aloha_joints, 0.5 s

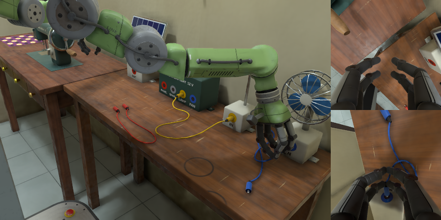R joints 31 17 31 40 136 89 38, 522 -555 52, 4 -38 -93, 6 93 -37, 0, tips 19 -4 147, 18 7 148, -18 8 147, -18 -9 147. L joints 23 -27 78 53 136 125 -106, 447 354 135, 6 2 -100, 78 -63 3, 24, tips 18 20 147, 18 -20 147, -18 -20 147, -18 20 146. Torso joints 750. Base. Camera -147 -829 522, 59 66 -47, 76 -66 2
[0.407, -0.473, 1.364, 0.920, 2.382, 2.176, -1.845, 0.19, 0.018, 0.020, 0.147, 0.018, -0.020, 0.147, -0.018, -0.020, 0.147, -0.018, 0.020, 0.146, 0.549, 0.302, 0.540, 0.700, 2.368, 1.560, 0.659, 0.00, 0.019, -0.004, 0.147, 0.018, 0.007, 0.148, -0.018, 0.008, 0.147, -0.018, -0.009, 0.147, 0.750, 0.000, 0.000, 0.000]

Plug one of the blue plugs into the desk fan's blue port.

[0.407, -0.472, 1.364, 0.920, 2.381, 2.176, -1.845, 0.19, 0.018, 0.020, 0.147, 0.018, -0.020, 0.147, -0.018, -0.020, 0.147, -0.018, 0.020, 0.147, 0.543, 0.325, 0.526, 0.686, 2.368, 1.553, 0.670, 0.00, 0.019, 0.008, 0.142, 0.018, -0.010, 0.139, -0.018, -0.008, 0.140, -0.018, 0.006, 0.140, 0.750, 0.000, 0.000, 0.000]
